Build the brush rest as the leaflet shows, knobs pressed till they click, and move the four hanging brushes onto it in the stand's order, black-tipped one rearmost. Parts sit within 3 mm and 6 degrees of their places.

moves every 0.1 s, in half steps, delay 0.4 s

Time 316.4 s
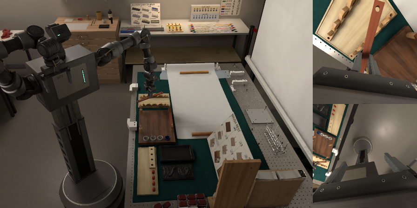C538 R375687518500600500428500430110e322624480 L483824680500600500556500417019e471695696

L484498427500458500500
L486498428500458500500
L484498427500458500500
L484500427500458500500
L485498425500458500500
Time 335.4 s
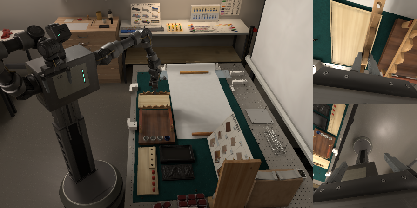C538 R375687517500600500428500430110e322623480 L493822687500600500504500400019e472693695

L506500373
L506502373500498500500
L506500373
L505500375
L505500375e542562427
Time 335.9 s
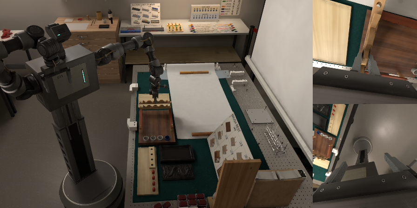C538 R375687518500600500428500430110e322623480 L495822657500600500504500400019e477701691

L505502376
L506500381
L504500401
L503500425
L502500460
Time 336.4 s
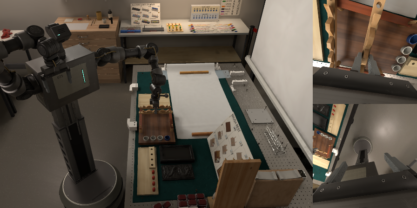C538 R375687518500600500428500430110e322623480 L496822626500600500505500400019e485717678

hold
hold
hold
hold
hold
